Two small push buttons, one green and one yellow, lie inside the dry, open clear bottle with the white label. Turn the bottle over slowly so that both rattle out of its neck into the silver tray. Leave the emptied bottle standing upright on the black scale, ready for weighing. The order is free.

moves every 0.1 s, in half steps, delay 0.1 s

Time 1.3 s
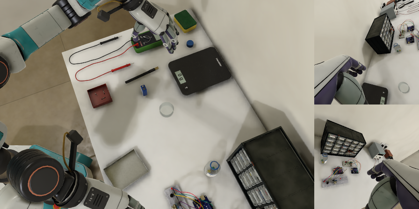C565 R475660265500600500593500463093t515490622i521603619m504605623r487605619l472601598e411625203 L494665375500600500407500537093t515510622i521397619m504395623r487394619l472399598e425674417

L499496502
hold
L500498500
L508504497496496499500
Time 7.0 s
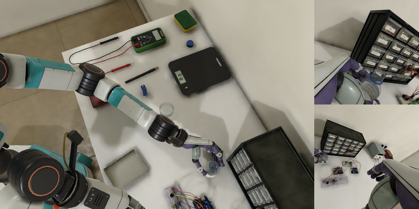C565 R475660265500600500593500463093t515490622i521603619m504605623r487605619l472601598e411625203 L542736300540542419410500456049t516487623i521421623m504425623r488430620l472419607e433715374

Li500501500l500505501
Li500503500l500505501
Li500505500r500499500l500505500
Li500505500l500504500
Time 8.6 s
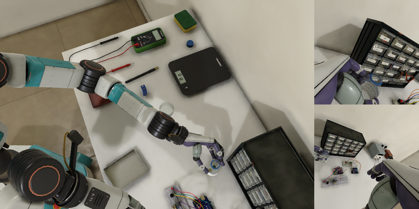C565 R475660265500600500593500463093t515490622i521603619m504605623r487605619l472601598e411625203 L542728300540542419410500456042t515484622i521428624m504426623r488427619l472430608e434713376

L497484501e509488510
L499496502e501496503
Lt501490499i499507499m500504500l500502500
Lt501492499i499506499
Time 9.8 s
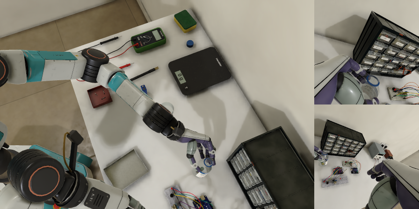C565 R475660265500600500593500463093t515490622i521603619m504605623r487605619l472601598e411625203 L532722299527548417415471456041t516484622i521428623m504427623r488427619l472432608e438706383

L425490498494500536500
L419492497493500538500
L413496497493500538500e492488525
L409500496493500538500e490490526
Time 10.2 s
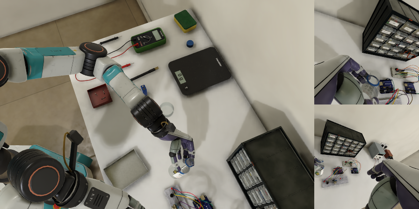C565 R475660265500600500593500463093t515490622i521603619m504605623r487605619l472601598e411625203 L515720299513550415427446457041t516483622i521428623m504427623r488427619l472432608e437703388

L406504497493500538500
L405506496494500536500
L405512496493500538500
L406514497493500538500
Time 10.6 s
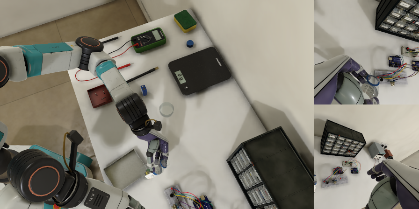C565 R475660265500600500593500463093t515490622i521603619m504605623r487605619l472601598e411625203 L494721298500548412446426460041t516483622i521428623m504427623r488427619l472432608e434702393

L408516497493500538500
L411516496493500538500
L415518496495500539500
L422518496493500538500
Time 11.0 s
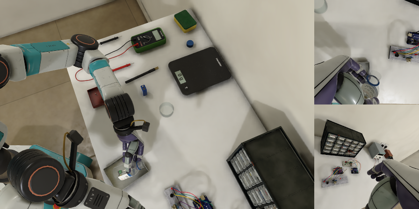C565 R475660265500600500593500463093t515490622i521603619m504605623r487605619l472601598e411625203 L473725297487542410470412463041t516483622i521428623m504427623r488427619l472432608e428704396

L430518497494500536500
L436516498494500536500
L447514498493500538500t500492499
L458512498493500538500t500493499i499506499
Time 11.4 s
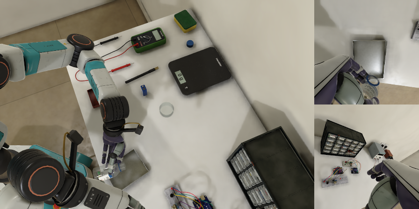C565 R475660265500600500593500463093t515490622i521603619m504605623r487605619l472601598e411625203 L458728297477533408496406467041t516483622i521428623m504427623r488427619l472432608e423706398

L470512499495500535500
L483510500495500533500
L491510501495500533500i500506499
L497508501494500530500
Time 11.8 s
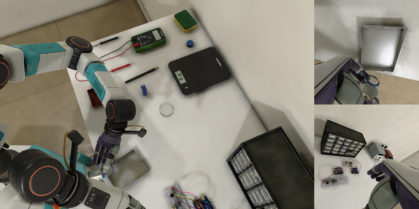C565 R475660265500600500593500463093t515490622i521603619m504605623r487605619l472601598e411625203 L452731297470522407522407471041t516484622i520428623m504427623r488427619l472432608e421708397

L503508499495500528500
L503508497495500528500
L503506499495500528500
L504506501495500528500
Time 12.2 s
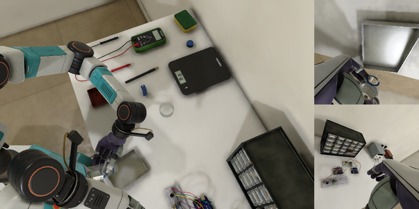C565 R475660265500600500593500463093t515490622i521603619m504605623r487605619l472601598e411625203 L452732296466511406543413475041t516484622i521428623m504427623r488427619l472432608e422711394

L504502501495498528500
L504500500495498528500
L506500502497500529500
L506500502497500529500
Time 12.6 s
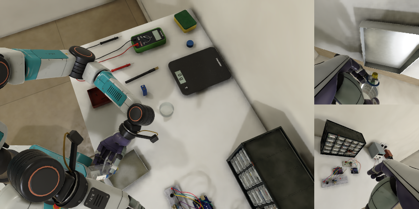C565 R475660265500600500593500463093t515490622i521603619m504605623r487605619l472601598e411625203 L453732296466500406561424478041t516484622i521428623m504427623r488427619l472432608e423713390

L506500502495498528500
L504498500495498528500
L504498500495500528500
L506498500496500526500e511500489
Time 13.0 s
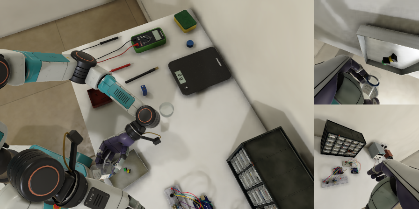C565 R475660265500600500593500463093t515490622i521603619m504605623r487605619l472601598e411625203 L455732297468490406577439481041t516484622i521428623m504427623r488427619l472432608e424715386

L504498501498500516500
hold
hold
hold
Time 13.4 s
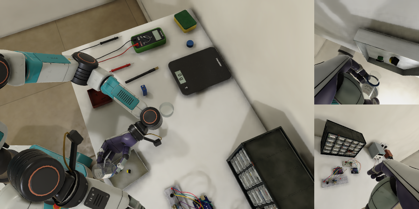C565 R475660265500600500593500463093t515490622i521603619m504605623r487605619l472601598e411625203 L455731297469485406583447481041t516484622i521428623m504427623r488427619l472432608e426715385

hold
Lt499492499
hold
hold
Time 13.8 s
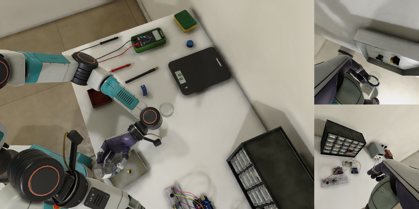C565 R475660265500600500593500463093t515490622i521603619m504605623r487605619l472601598e411625203 L455731297469485406583447481041t515484622i521428623m504427623r488427619l472432608e426715385

hold
hold
hold
L500494500502500486500
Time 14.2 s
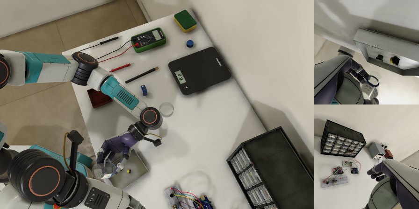C565 R475660265500600500593500463093t515490622i521603619m504605623r487605619l472601598e412625203 L455732297469485406583447481041t515484622i521428623m504427623r488427619l472432608e426715385

L499488502504502469500
L506484507504502463500
R502500501 L512484513504502463500
L517484522504504463500t501491499i500506499
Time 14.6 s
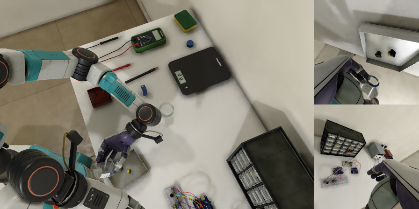C565 R475660265500600500593500463093t515490622i521603619m504605623r487605619l472601598e411625203 L456730298466495406569430479041t515484622i521428623m504427623r488427619l472432608e426712388

L523484529504504463500t501492499
L530486538504502463500
L534486544503502465500
L538486550505502465500
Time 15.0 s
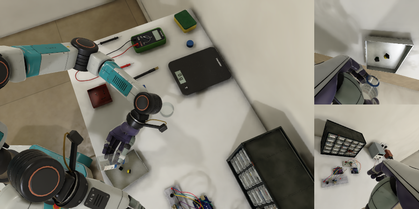C565 R475660265500600500593500463093t515490622i521603619m504605623r487605619l472601598e411625203 L462727305464508407546415475041t515484622i521429623m504427623r488427619l472432608e428706395

L543486554506502464500
L547488560504504463500
L551488566503504465500
L556490570503502465500
